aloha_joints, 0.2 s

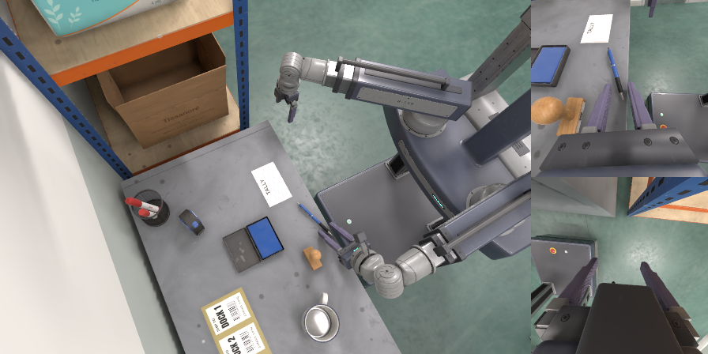R joints 39 21 13 0 -90 -39, 385 -447 778, 0 0 -100, 0 -100 0, 80. L joints 3 5 14 51 -86 93, 492 6 866, 10 -77 -63, -99 -12 -1, 30. Torso joints 526. Camera 787 113 1876, -19 -31 -93, -89 45 4
[0.047, 0.005, 0.014, 0.888, -1.507, 1.615, 0.37, 0.689, 0.021, 0.013, 0.000, -1.571, -0.689, 1.00, 0.526]

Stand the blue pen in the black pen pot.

[0.046, 0.005, 0.015, 0.887, -1.508, 1.616, 0.00, 0.689, 0.021, 0.013, 0.000, -1.571, -0.689, 1.00, 0.526]
